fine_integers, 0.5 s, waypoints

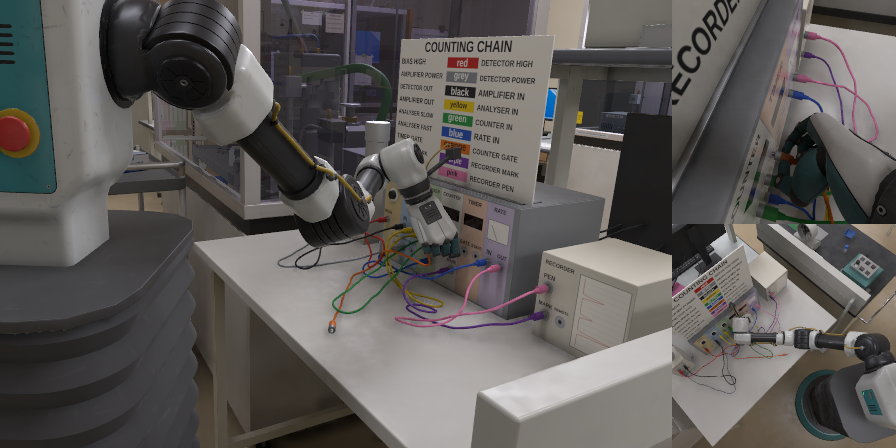R 498 -588 892, 54 -27 -80, -82 -39 -42, 2, tips 15 34 106, 18 57 108, 7 45 63, -10 43 56, -22 41 51. Base. Camera -651 -347 1266, 96 -1 -27, 0 -100 3
49804,-58758,89207,-23509,16794,-9528,158,1533,3438,10608,1834,5720,10829,663,4471,6271,-987,4276,5592,-2160,4145,5097,0,0,0

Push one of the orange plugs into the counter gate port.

50477,-59828,89639,-23518,16774,-9591,9,2048,5518,9416,2385,3611,9237,662,4473,6336,-999,4303,5574,-2094,4061,5169,-1,-16,3
